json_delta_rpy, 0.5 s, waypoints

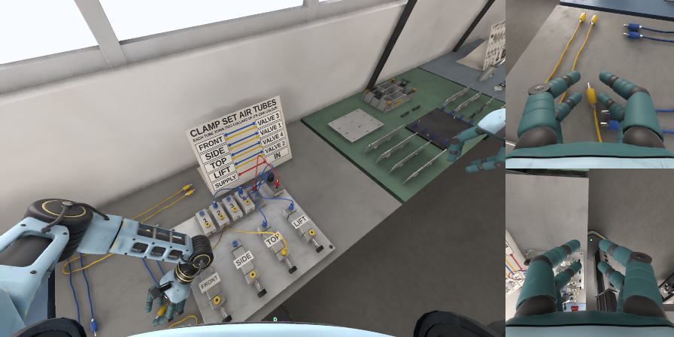R 444 -546 354, -8 12 -99, -83 -56 0, 25, tips 19 -20 131, 19 21 131, -19 20 131, -19 -21 131. L 157 267 38, -56 57 -59, 71 70 0, 25, tips 19 21 131, 19 -20 131, -19 -20 131, -19 21 131. Base. Head -1 52. Camera 128 -3 732, 62 -1 -79, -1 -100 0

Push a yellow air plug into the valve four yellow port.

{"right": {"position": {"x": 0.3, "y": 0.1, "z": -0.1}, "rotation": {"roll": -0.1, "pitch": 0.0, "yaw": 0.0}, "index": {"index_x": 0.0, "index_y": 0.0, "index_z": -0.1}, "ring": {"ring_x": 0.0, "ring_y": 0.3, "ring_z": 0.0}}, "left": {"position": {"x": 0.0, "y": 4.5, "z": -10.3}, "rotation": {"roll": 5.0, "pitch": 5.3, "yaw": 7.2}, "grip": 0.13, "thumb": {"thumb_x": 0.0, "thumb_y": -5.0, "thumb_z": 0.0}, "index": {"index_x": 0.0, "index_y": 6.0, "index_z": 0.0}, "middle": {"middle_x": 0.0, "middle_y": 5.0, "middle_z": 0.0}, "ring": {"ring_x": 0.0, "ring_y": -4.6, "ring_z": 0.0}}, "base": {"forward": 0.1, "left": 0.2, "turn_left": 0.0}}
